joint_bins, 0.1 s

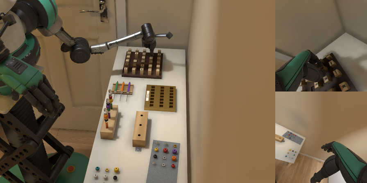R joints 98 79 -45 121 -88 104 -140, 368 -308 478, -1 0 -100, 100 0 -1, 96, tips 15 -12 123, 21 106 124, 4 106 125, -13 107 122, -28 104 102. L joints 22 18 25 82 -28 -94 69, 418 582 44, 0 0 -100, 22 -98 0, 3, tips 16 -34 124, 16 -60 125, 7 -45 62, -10 -43 55, -22 -42 51. Torso joints 305. Base. Camera 795 -789 1036, -24 71 -66, 95 31 0

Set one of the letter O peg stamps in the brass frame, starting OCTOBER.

128 128 128 128 128 128 128 255 128 128 128 128 128 128 128 128 128 128 128 128 128 128 128 128 128 128 128 128 128 128 0 128 132 129 128 124 129 128 128 128 128 128 128 128 128 128 128 128 128 128
